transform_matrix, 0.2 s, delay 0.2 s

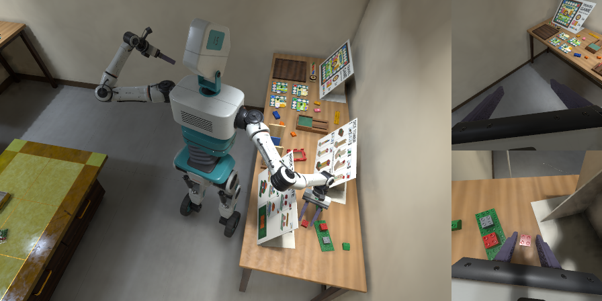R -106 -638 47, -53 1 -85, 3 100 0, 50. L 295 420 451, 65 -20 -73, -27 -96 1, 128. Base. Camera -803 -511 1391, 55 27 -80, 44 -90 0
right matrix: -0.847 0.026 -0.531 -0.106 0.023 1.000 0.013 -0.638 0.531 -0.001 -0.848 0.047; gripper: 0.050
left matrix: 0.706 -0.272 0.653 0.295 -0.190 -0.962 -0.196 0.420 0.682 0.014 -0.731 0.451; gripper: 0.128
base: 0.000 0.000 0.000

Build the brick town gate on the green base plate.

right matrix: -0.848 0.026 -0.530 -0.105 0.023 1.000 0.012 -0.638 0.530 -0.002 -0.848 0.021
left matrix: 0.707 -0.272 0.653 0.295 -0.190 -0.962 -0.196 0.420 0.682 0.014 -0.731 0.451
